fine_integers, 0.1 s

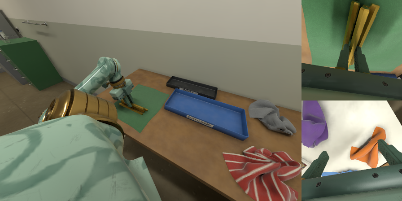R 302 -360 182, 0 1 -100, 0 100 1, 110. L 271 471 37, 26 -16 -95, 83 54 13, 13. Base. Head 62 42. Camera 183 74 413, 35 66 -67, 88 -47 0
30209,-36042,18174,-11,-31400,-95,11000,27134,47128,3737,13720,24814,-257,1325,0,0,0,10828,7340

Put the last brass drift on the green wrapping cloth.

30210,-36046,18172,-10,-31399,-97,11000,27165,47130,3751,13724,24811,-259,2825,1,0,1,10814,7336
